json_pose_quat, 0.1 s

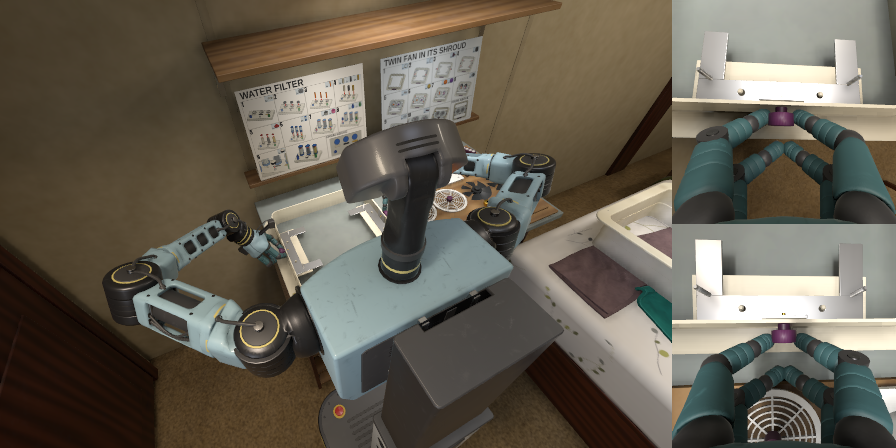R 470 -283 46, 7 37 -93, 100 -5 6, 18, tips 18 -17 130, 19 18 130, -19 6 127, -19 -6 127. L 484 138 42, -6 -51 -86, -100 3 5, 19, tips 18 15 130, 19 -20 131, -19 -7 127, -19 7 128. Base. Camera -188 204 828, 64 -27 -72, -44 -90 -6
{"right": {"position": [0.470, -0.283, 0.046], "rotation": [0.111, -0.707, -0.681, -0.156], "gripper": 0.018, "thumb": [0.018, -0.017, 0.130], "index": [0.019, 0.018, 0.130], "middle": [-0.019, 0.006, 0.127], "ring": [-0.019, -0.006, 0.127]}, "left": {"position": [0.484, 0.138, 0.042], "rotation": [0.206, 0.677, -0.687, 0.166], "gripper": 0.019, "thumb": [0.018, 0.015, 0.130], "index": [0.019, -0.020, 0.131], "middle": [-0.019, -0.007, 0.127], "ring": [-0.019, 0.007, 0.128]}, "base": [0.000, 0.000, 0.000]}

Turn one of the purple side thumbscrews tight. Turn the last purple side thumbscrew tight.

{"right": {"position": [0.469, -0.282, 0.047], "rotation": [0.272, -0.722, -0.636, 0.004], "gripper": 0.004, "thumb": [0.018, -0.003, 0.125], "index": [0.019, -0.003, 0.122], "middle": [-0.019, -0.003, 0.122], "ring": [-0.019, 0.003, 0.122]}, "left": {"position": [0.490, 0.141, 0.046], "rotation": [0.053, 0.615, -0.716, 0.325], "gripper": 0.005, "thumb": [0.018, 0.009, 0.128], "index": [0.019, -0.006, 0.126], "middle": [-0.019, -0.005, 0.126], "ring": [-0.019, 0.005, 0.127]}}
